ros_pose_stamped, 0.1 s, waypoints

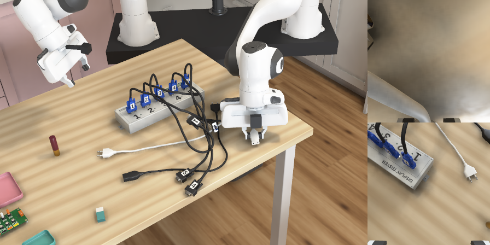R 725 -461 997, 15 45 -88, 94 -34 -1, 79. L 841 78 823, 27 0 -96, -2 100 0, 27. Camera 2045 -56 1852, -78 -5 -63, -2 100 -6
right_pose: {position: {x: 0.7248, y: -0.4614, z: 0.9967}, orientation: {x: -0.795, y: -0.556, z: -0.196, w: 0.145}}
right_gripper: {position: 0.0793}
left_pose: {position: {x: 0.8406, y: 0.0780, z: 0.8226}, orientation: {x: -0.011, y: 0.991, z: 0.000, w: 0.137}}
left_gripper: {position: 0.0270}

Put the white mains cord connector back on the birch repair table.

right_pose: {position: {x: 0.7251, y: -0.4611, z: 0.9969}, orientation: {x: -0.795, y: -0.555, z: -0.197, w: 0.146}}
left_pose: {position: {x: 0.8283, y: 0.0935, z: 0.8206}, orientation: {x: -0.110, y: 0.985, z: 0.016, w: 0.134}}
left_gripper: {position: 0.0001}
